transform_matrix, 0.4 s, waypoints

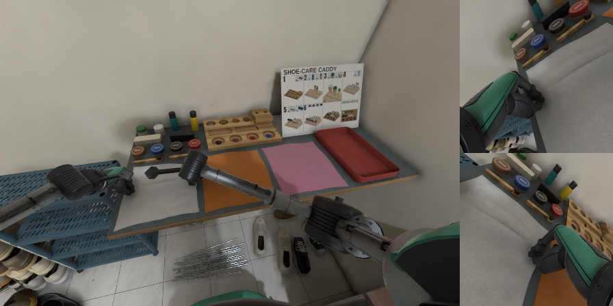R 486 33 13, 0 5 -100, 100 0 0, 0, tips 12 42 121, 23 44 123, 6 63 123, -10 40 65, -21 39 59. L 492 246 14, 0 -5 -100, -100 0 0, 0, tips 13 -41 123, 24 -47 124, 6 -62 124, -10 -40 66, -21 -39 59. Base. Head -12 42. Camera 97 -17 515, 70 -16 -69, -21 -98 1
right matrix: -0.002 1.000 0.002 0.486 0.999 0.002 0.051 0.033 0.051 0.002 -0.999 0.013; gripper: 0.000; thumb: 0.012 0.042 0.121; index: 0.023 0.044 0.123; middle: 0.006 0.063 0.123; ring: -0.010 0.040 0.065; little: -0.021 0.039 0.059
left matrix: -0.004 -1.000 -0.002 0.492 -0.999 0.005 -0.054 0.246 0.054 0.002 -0.999 0.014; gripper: 0.000; thumb: 0.013 -0.041 0.123; index: 0.024 -0.047 0.124; middle: 0.006 -0.062 0.124; ring: -0.010 -0.040 0.066; little: -0.021 -0.039 0.059
base: 0.000 0.000 0.000
head: -0.212 0.732

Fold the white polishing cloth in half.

right matrix: -0.004 1.000 -0.005 0.486 0.999 0.004 0.049 0.033 0.049 -0.005 -0.999 0.013; thumb: 0.020 0.070 0.106; index: 0.018 0.030 0.116; middle: 0.005 0.048 0.117; ring: -0.010 0.041 0.060; little: -0.021 0.039 0.056
left matrix: -0.005 -1.000 -0.006 0.494 -0.998 0.005 -0.056 0.245 0.056 0.005 -0.998 0.014; thumb: 0.015 -0.046 0.124; index: 0.024 -0.049 0.126; middle: 0.006 -0.057 0.126
base: 0.000 0.000 -0.001
head: -0.213 0.732
